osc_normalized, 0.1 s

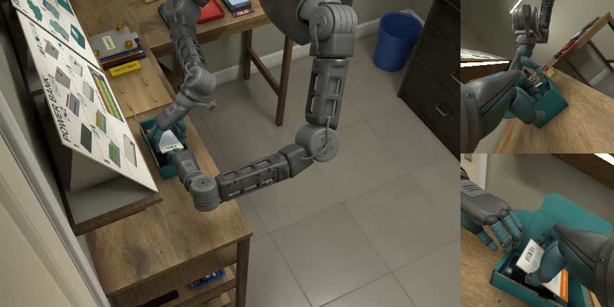R 520 172 882, 17 17 -97, 98 2 18, 67, tips 15 6 124, 24 89 125, 6 88 126, -10 43 56. L 516 255 863, 12 -51 -85, 9 86 -51, 27, tips 15 -25 124, 22 -68 125, 4 -68 125, -13 -69 121. Base. Camera 773 1122 2110, -26 -54 -80, -90 43 0

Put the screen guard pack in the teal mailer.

[0.005, -0.001, -0.035, 0.000, 0.000, 0.000, -0.09, 0.000, 0.000, 0.000, 0.000, 0.000, 0.000, 0.000, 0.000, 0.000, 0.000, 0.000, 0.000, 0.000, 0.000, 0.000, 0.000, 0.000, 0.000, 0.51, 0.000, 0.000, 0.000, 0.000, 0.000, 0.000, 0.000, 0.000, 0.000, 0.000, 0.000, 0.000, 0.000, 0.000, 0.000]
